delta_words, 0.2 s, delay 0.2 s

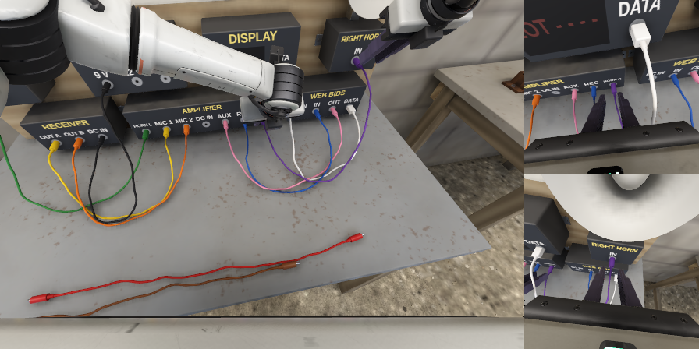R 257 242 521, -12 76 64, 98 0 18, 29. L 4 392 475, -11 76 64, 98 0 18, 29. Base. Head 0 54. Camera 479, 0 80 59, 100 0 0

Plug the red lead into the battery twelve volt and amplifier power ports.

R right 9 up 8 near 51 tipaway 0 L left 35 up 22 near 52 tipaway 0 B500500500
